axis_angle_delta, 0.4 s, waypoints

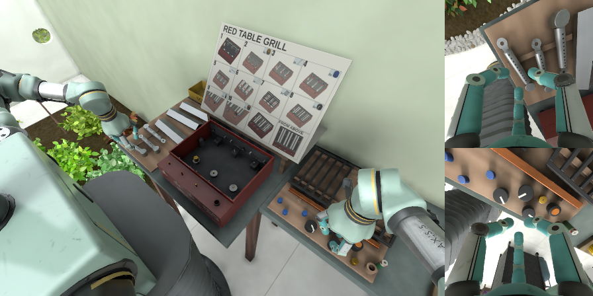R 454 -340 76, -2 2 -100, -2 -100 -2, 22, tips 0 -19 147, 17 9 147, -17 9 147. L 304 396 55, 12 1 -99, 99 12 12, 38, tips 0 27 147, 23 -13 146, -23 -13 146. Base. Camera 147 -286 676, 44 47 -77, 67 -74 -7

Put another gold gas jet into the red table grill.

right position: 0.5 -7.6 -2.0; rotation: -0.09 -0.07 0.99 13.2; gripper: 2.3; thumb: 0.0 0.0 0.0; index: 0.0 0.0 0.0; middle: 0.0 0.1 0.0
left position: 0.0 0.0 0.0; thumb: 0.0 0.0 -0.1; index: 0.0 0.0 0.0; middle: 0.0 0.0 0.0
base: 0.0 0.0 0.0
